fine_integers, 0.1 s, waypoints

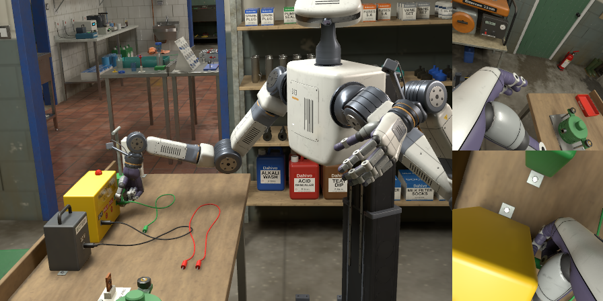R 610 -427 52, 60 49 -63, -37 -53 -76, 0, tips 17 39 105, 18 61 108, 7 46 62, -10 43 56, -22 42 50. L 326 492 426, 73 -44 -52, -46 -88 11, 96, tips 15 12 123, 21 -106 124, 4 -106 125, -13 -107 122, -28 -104 102. Base. Camera 949 1422 782, -36 -89 -29, -92 38 -4
61017,-42714,5190,-21737,7975,-5549,0,1682,3895,10508,1814,6087,10826,665,4568,6206,-977,4306,5553,-2172,4172,5037,32624,49178,42632,24364,-5168,13155,9600,1502,1196,12310,2112,-10563,12425,400,-10617,12531,-1257,-10692,12153,-2816,-10436,10223,0,0,0

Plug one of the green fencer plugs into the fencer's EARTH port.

60832,-42637,4990,-21751,7919,-5567,69,2201,6319,8390,2523,2966,8372,665,4554,6134,-987,4308,5538,-2193,4242,4983,32618,49185,42626,24364,-5165,13161,9600,1501,1195,12309,2112,-10563,12425,399,-10617,12531,-1257,-10692,12153,-2816,-10436,10223,-16,-13,0
